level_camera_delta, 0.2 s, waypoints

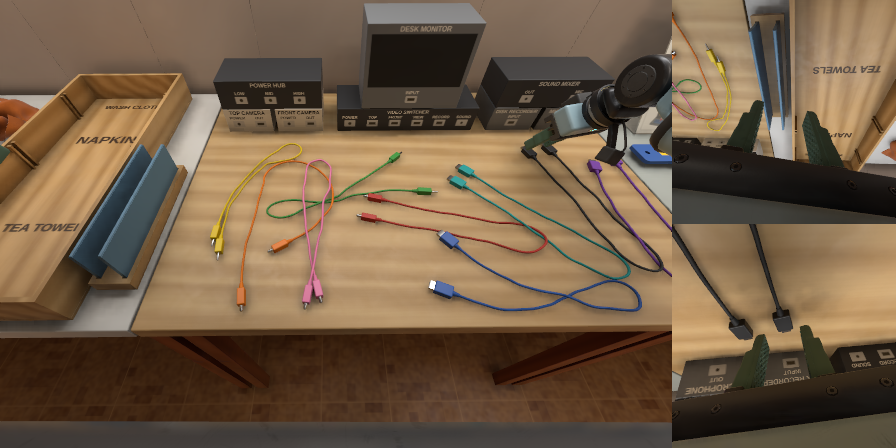R 442 389 515, -12 87 48, -97 0 -24, 36. L -391 195 250, 7 97 25, -97 0 26, 45. Base. Head 0 53. Camera 429, 0 80 60, 100 0 0

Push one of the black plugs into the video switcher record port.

R500522499500499500500 L500500500 B500500500 E500499
